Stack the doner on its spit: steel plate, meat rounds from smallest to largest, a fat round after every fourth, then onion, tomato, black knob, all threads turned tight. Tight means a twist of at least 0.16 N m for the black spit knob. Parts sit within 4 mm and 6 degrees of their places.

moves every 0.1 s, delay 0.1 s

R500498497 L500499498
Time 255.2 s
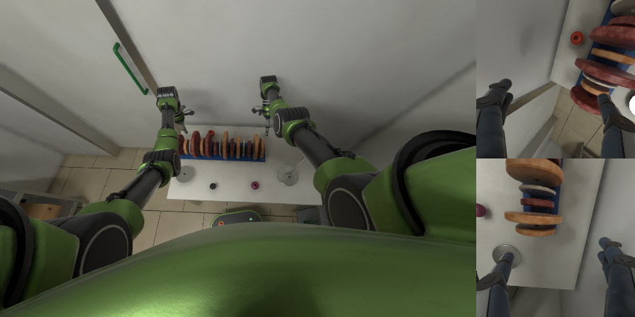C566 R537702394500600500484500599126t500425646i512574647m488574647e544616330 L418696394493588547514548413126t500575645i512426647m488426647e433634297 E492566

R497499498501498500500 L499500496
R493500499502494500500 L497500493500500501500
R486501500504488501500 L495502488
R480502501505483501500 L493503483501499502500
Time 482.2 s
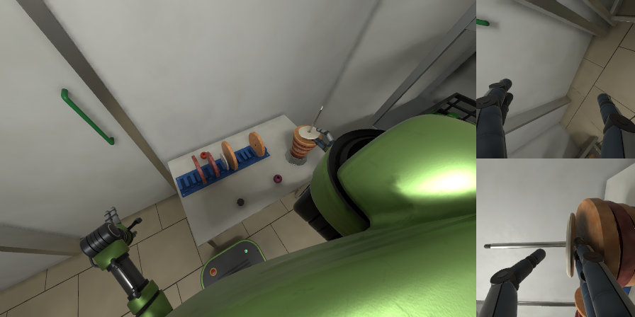C556 R607666398450495587501600506045t500476647i512538658m488538658e577649299 L372689286445563554545577455126t500575645i512426647m488426647e454661205 E471556

R517501468
R516502469
R511502478
hold
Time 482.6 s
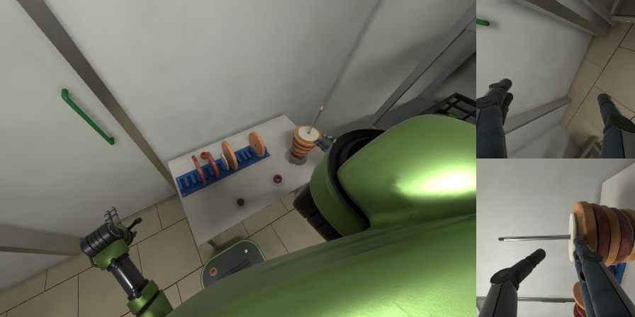C556 R612666389450495587501600507044t500476647i512537658m488536658e578650295 L372689286445563554545577455126t500575645i512426647m488426647e454661205 E471556

hold
hold
R503500493
R506501488
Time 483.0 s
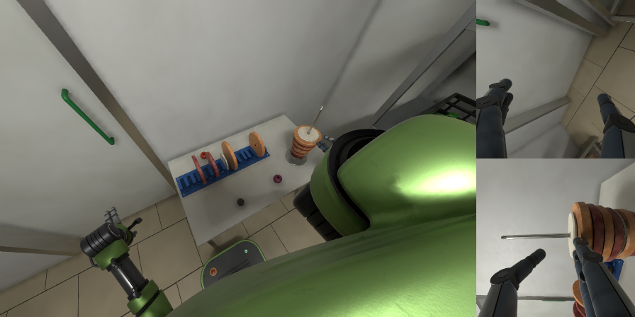C556 R613667388450495587501600506044t500476647i512537658m488536658e578650294 L372689286445563554545577455126t500575645i512426647m488426647e454661205 E471556

R506501488
R503499492t500502500
Rt500508499
Rt500510499
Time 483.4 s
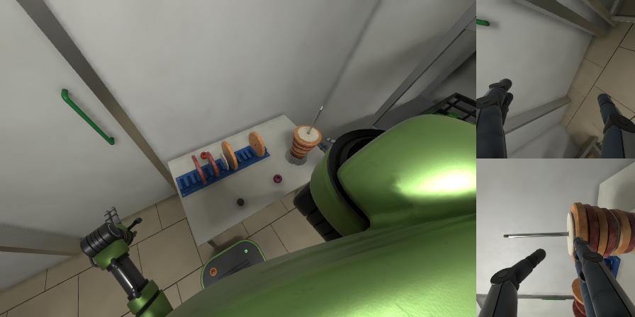C556 R615667385450495587501600506042t500478647i512537658m488537658e579650293 L372689286445563554545577455126t500575645i512426647m488426647e454661205 E471556

Rt500510499
Rt500520499i500480499m500480499
Rt500538494
Rt500551483i500482499m500482499
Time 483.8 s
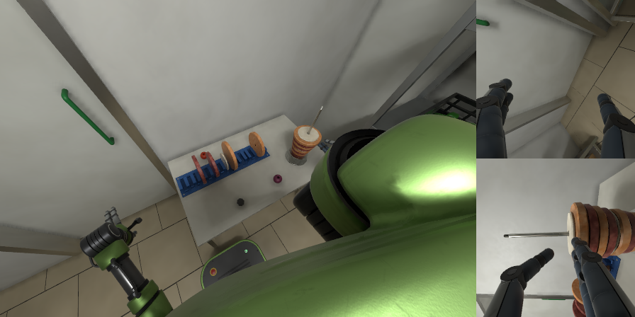C556 R615667385450495587501600506007t500500646i512524657m488524658e579650293 L372689286445563554545577455126t500575645i512426647m488426647e454661205 E471556

Ri500489499m500486498
Rt500525486i500494499
Rt500518488i500492499m500488499
Rt500516489i500490499
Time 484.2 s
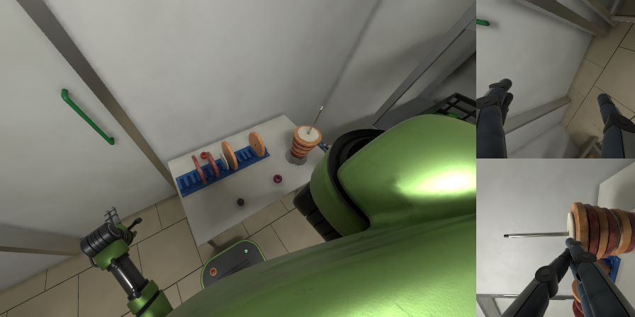C556 R615667385450495587501600506000t500522643i512525658m488525658e579650293 L372689286445563554545577455126t500575645i512426647m488426647e454661205 E471556

Rt500514489m500489499
Rt500513490i500490499m500490499
Rt500494502i500486499m500488499
Rt500486506
